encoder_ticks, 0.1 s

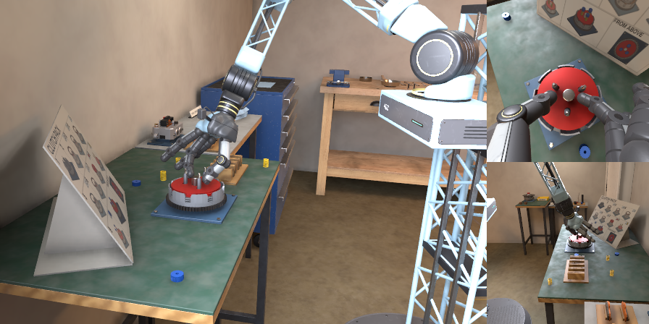R joints 47 54 43 122 69 -2 -48, 694 4 946, 39 40 -83, 72 -69 1, 37, tips 0 -32 176, 30 116 164, 0 28 177, -30 115 166. Torso joints 630. Base. Camera 664 1191 1353, -7 -95 -30, -100 6 3
2584,2657,2537,3432,2839,2024,1498,37,0,-32,176,30,116,164,0,28,177,-30,115,166,630,0,0,2048

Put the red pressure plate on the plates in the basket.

2594,2594,2521,3462,2860,2057,1521,36,0,-31,176,30,124,158,0,28,178,-30,120,161,630,0,0,2048
